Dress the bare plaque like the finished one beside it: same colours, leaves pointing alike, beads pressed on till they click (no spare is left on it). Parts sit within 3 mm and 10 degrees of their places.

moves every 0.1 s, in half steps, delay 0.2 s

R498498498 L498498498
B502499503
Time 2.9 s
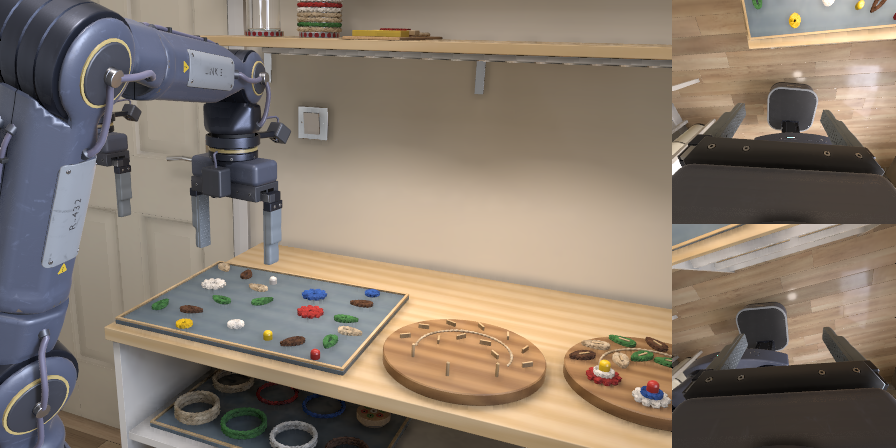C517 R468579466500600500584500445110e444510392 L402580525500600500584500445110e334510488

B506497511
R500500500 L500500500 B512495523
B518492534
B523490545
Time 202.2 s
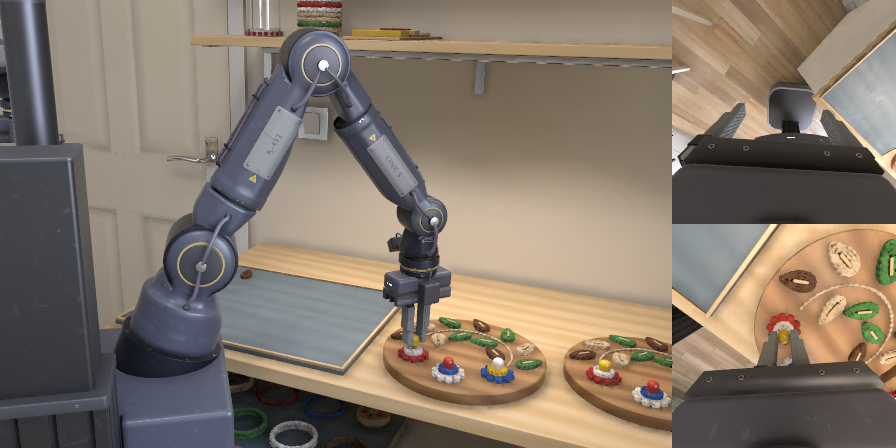C517 R537638521500600500589501546017e493517506 L353580570500600500598500522110e333509496

hold
hold
R498500500502500500510
R498496500502500500506
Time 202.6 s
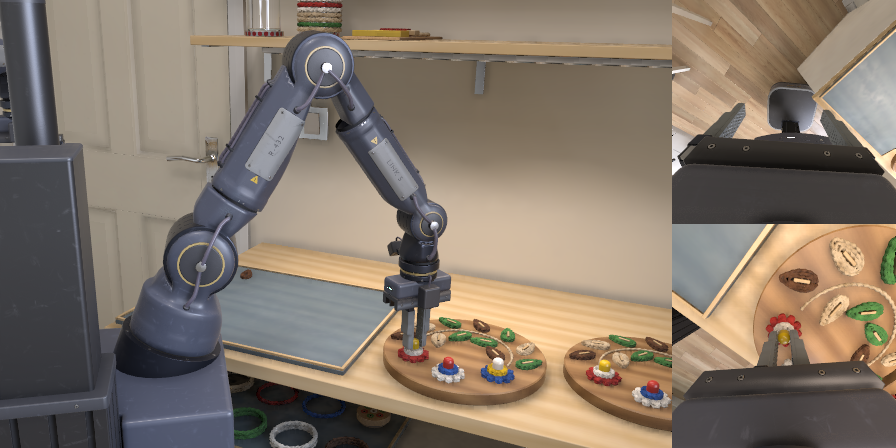C517 R538639520500600500589501546017e494518506 L353580570500600500598500522110e333509496

R498488500
R500480498
R500478498
R498484498
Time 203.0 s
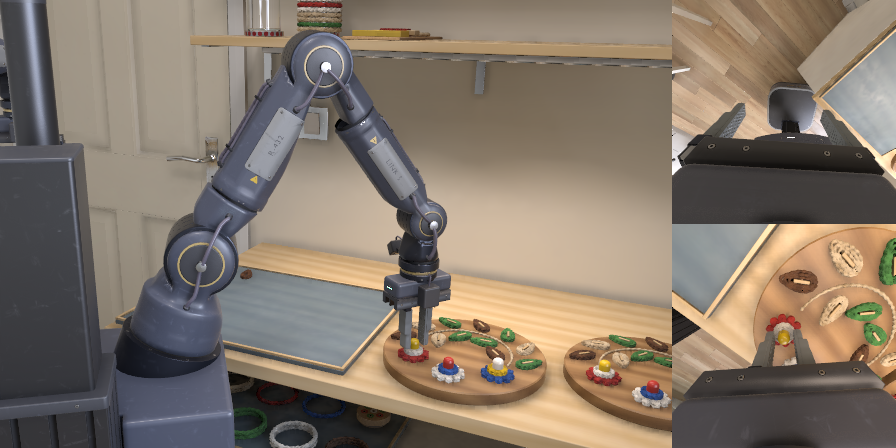C517 R538638521500600500589500546027e492517506 L353580570500600500598500522110e333509496

R500490498
hold
hold
R498500498500500500477
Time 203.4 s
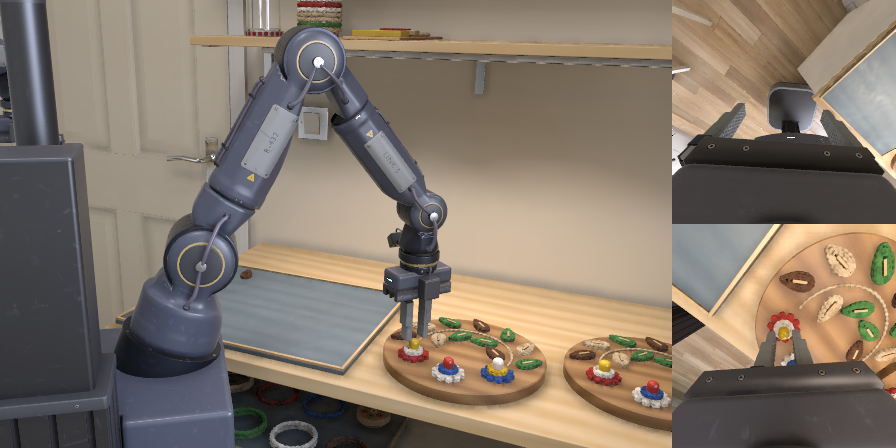C517 R538635521500600500589500546023e491516506 L353580570500600500598500522110e333509496

hold
hold
hold
hold
hold
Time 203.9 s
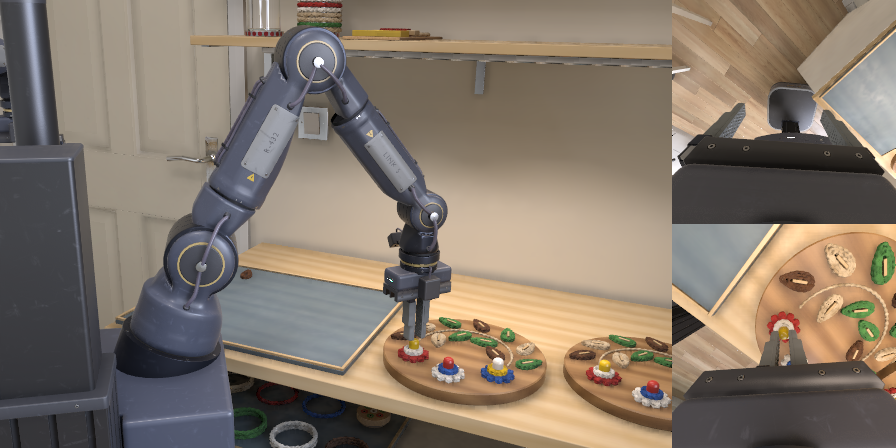C517 R538636521500600500589500546000e491516506 L353580570500600500598500522110e333509496

hold
R500502498
R500506498
R500510498
R500510498
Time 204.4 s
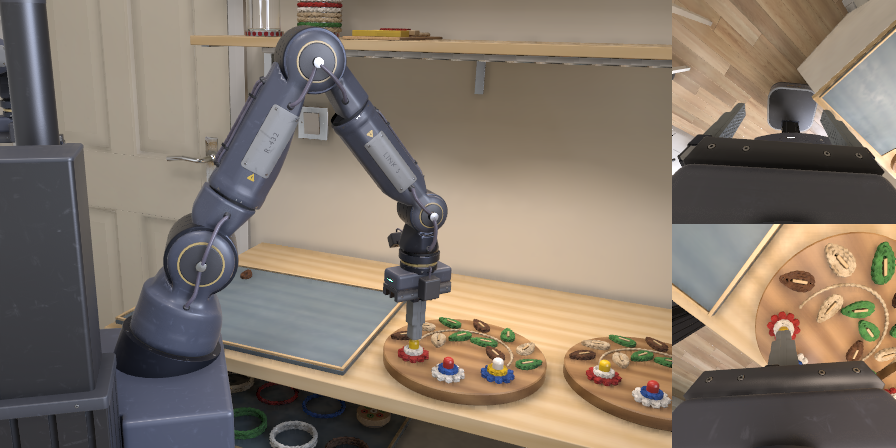C517 R538636521500600500589500546000e491516506 L353580570500600500598500522110e333509496

R500516498
R498520498
R498524498
R500526498
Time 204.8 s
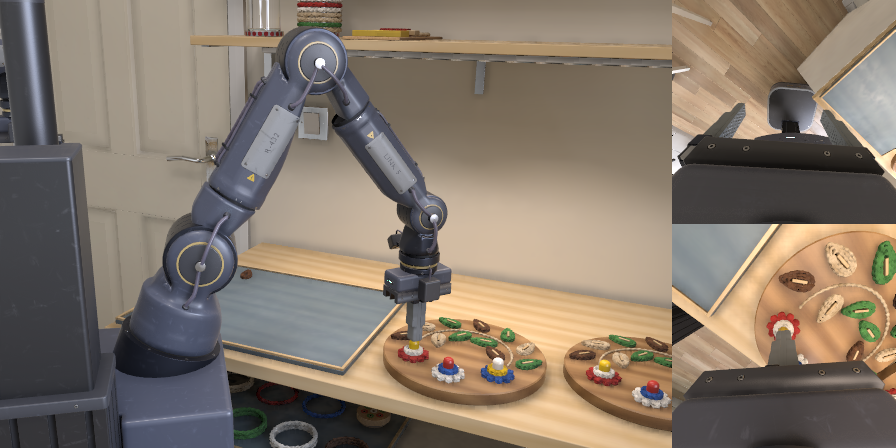C517 R538636521500600500589500546000e492516506 L353580570500600500598500522110e333509496

R500528498
hold
hold
R500510498
R497490496500500500540
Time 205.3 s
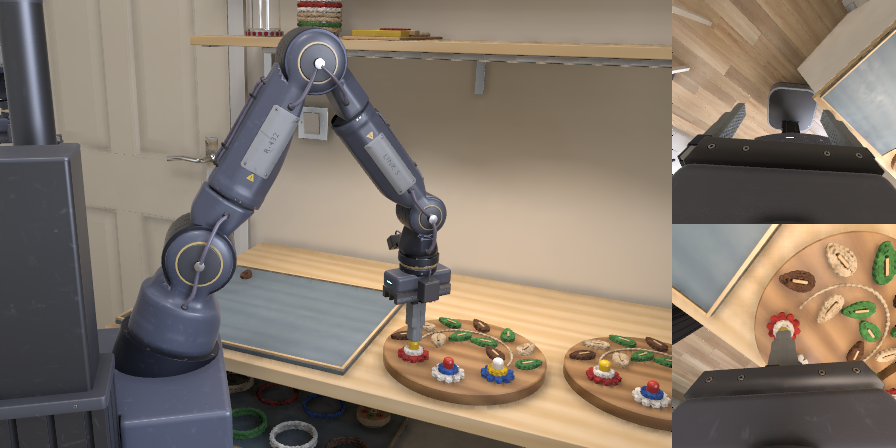C517 R538637521500600500589499546000e492517506 L352581570500600500598500522110e333509496

R488454492500500500540
R473420482500500500540
R446414469500500500540
R426428458500500500540
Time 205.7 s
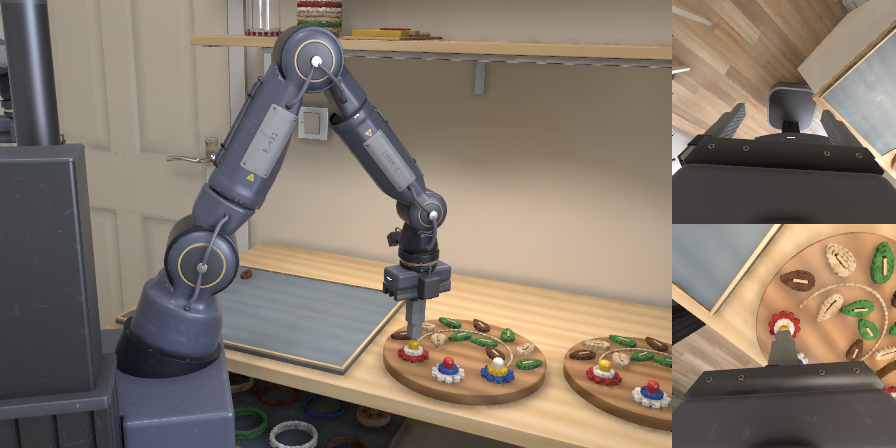C517 R536630520500600500589500546000e483512504 L353580571500600500598500522110e333510496

R419440453500500500540
R421452455500500500540
R430462459500500502540
R446472469500500502535
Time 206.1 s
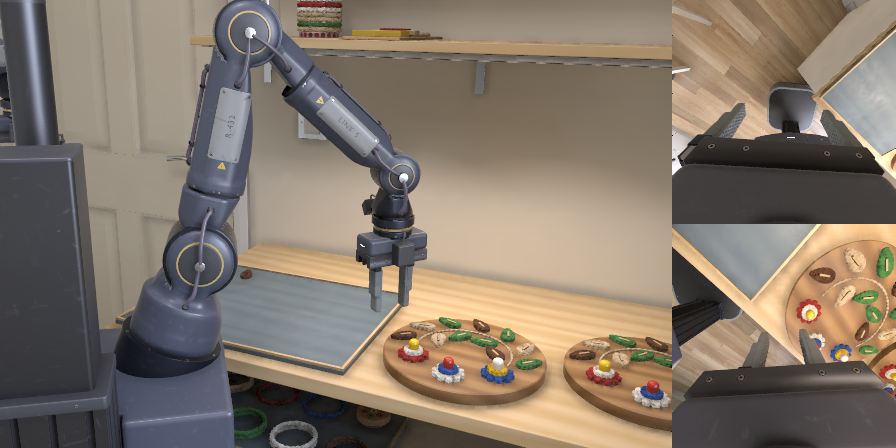C517 R521616511501600500589499546058e460505501 L353580570500600500598500522110e333509496

R464480478
R479488485
R490494492
hold
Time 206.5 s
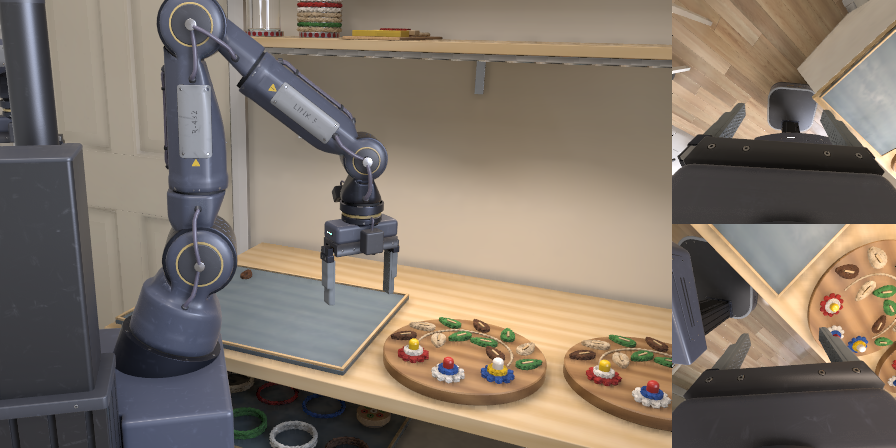C517 R511610506500600500589500546100e449505499 L353580570500600500598500522110e333509496

hold
hold
hold
hold
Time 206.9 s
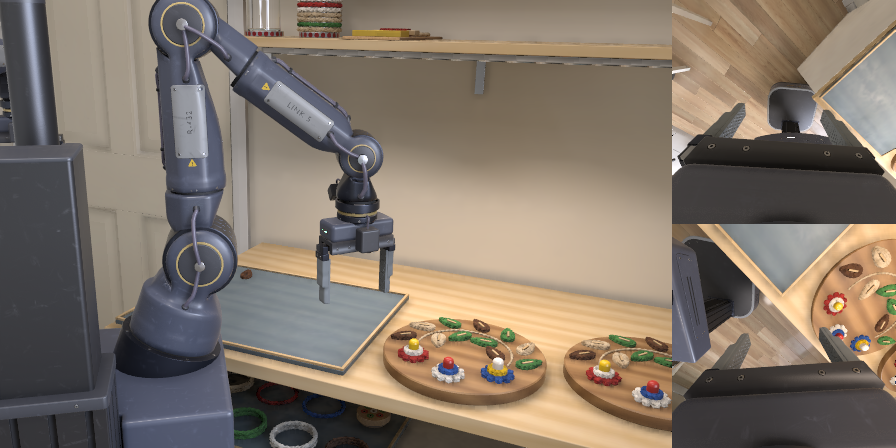C517 R510610505500600500589500546100e447505499 L353580570500600500598500522110e333509496

hold
hold
hold
hold
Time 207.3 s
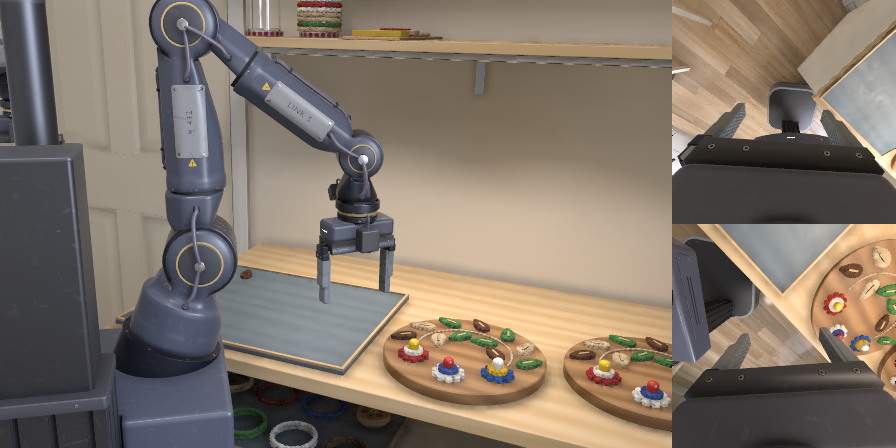C517 R510610505500600500589500546100e447505499 L353580570500600500598500522110e333509496

hold
hold
hold
hold
